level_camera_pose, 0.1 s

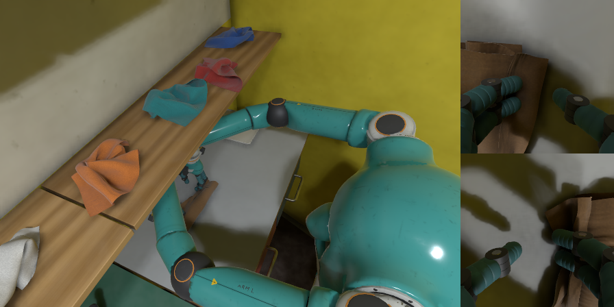R -204 809 649, -14 99 5, 90 15 -41, 30, tips 0 -24 145, 12 22 147, -12 25 146. L -270 807 504, -13 99 6, -90 -15 41, 30, tips 0 24 145, 12 -22 146, -12 -23 146. Base. Camera 1659, -5 71 70, 100 7 0
R449702412486599505590515459030t500500500i500500500m500500500 L432702376487599506410485541030t500500500i500500500m500500500 B500500500

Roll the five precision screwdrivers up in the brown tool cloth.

R448702413485599506590516459030t500499500m500499500 L432702376486599507410484541030t500500501i500499500
